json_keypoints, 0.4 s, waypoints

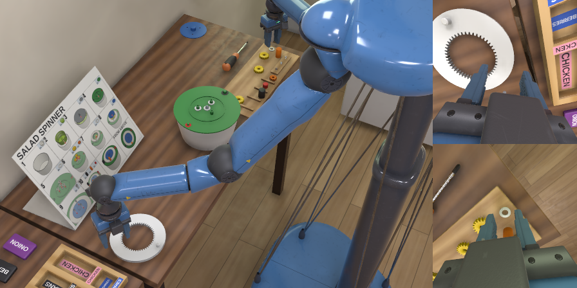R 505 -520 47, 0 0 -100, -52 -86 0, 33. L 509 522 56, 1 0 -100, 51 86 0, 56. Base. Camera -179 1187 1458, 32 -59 -74, -88 -48 0
{"right": {"points": [505.2, -520.3, 167.1, 519.0, -497.7, 47.0, 491.6, -543.3, 47.1]}, "left": {"points": [508.6, 522.0, 176.4, 528.7, 554.6, 56.4, 489.9, 489.0, 56.3]}, "base": [0.0, 0.0, 0.000]}

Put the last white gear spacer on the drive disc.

{"right": {"points": [506.6, -520.5, 139.9, 523.0, -499.8, 19.9, 490.0, -541.4, 20.0]}, "left": {"points": [508.7, 521.7, 176.7, 528.7, 554.3, 56.7, 489.9, 488.7, 56.7]}, "base": [0.1, 0.0, 0.000]}
